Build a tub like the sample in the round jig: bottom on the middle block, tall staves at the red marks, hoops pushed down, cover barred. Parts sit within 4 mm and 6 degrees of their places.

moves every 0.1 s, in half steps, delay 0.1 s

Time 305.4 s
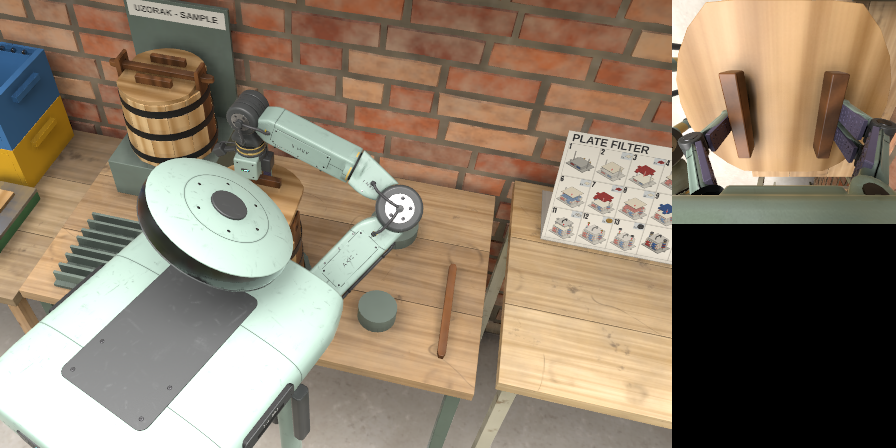C549 R462780507499600500523500597111e541747471

hold
hold
hold
R499508498500500497500e499506508
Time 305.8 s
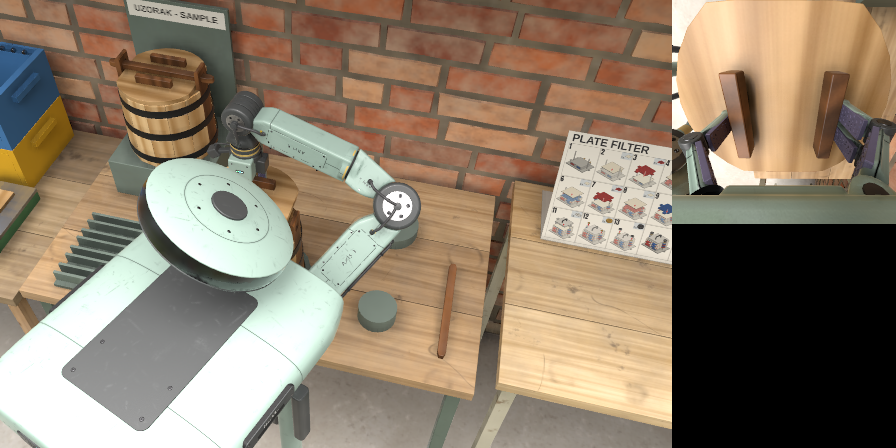C549 R460780506498600500523501597111e540747471

R500516497499498496500e500516518
R500520497e503524521
R502516499e503524519
R502514499e503518513
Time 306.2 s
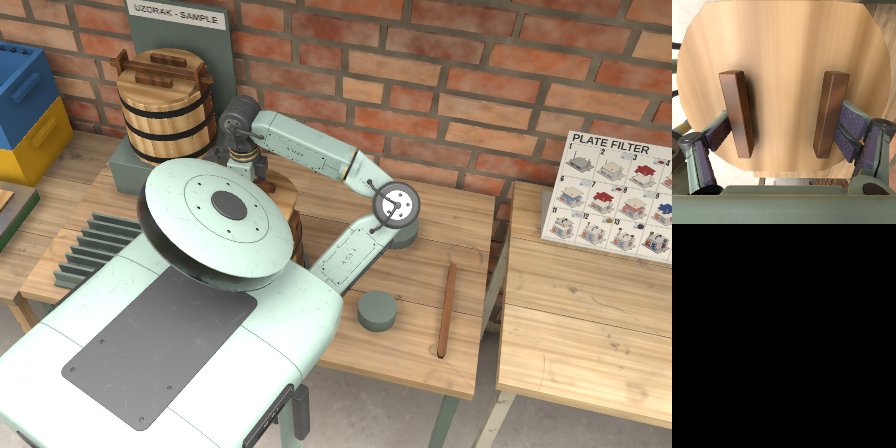C549 R460783506500600500522501597111e540750474

R500514500502500499500
R500516500
R500516500
R500522500
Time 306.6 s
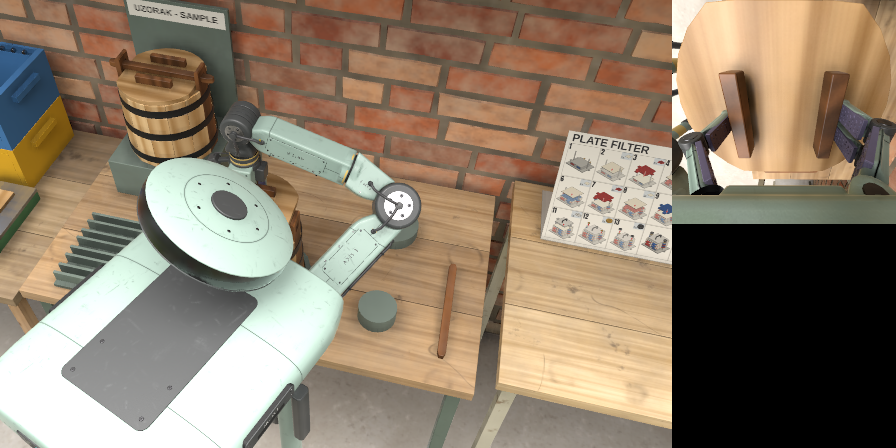C549 R460786506501600500522500597111e541752476

R500524500
R500518500
hold
hold
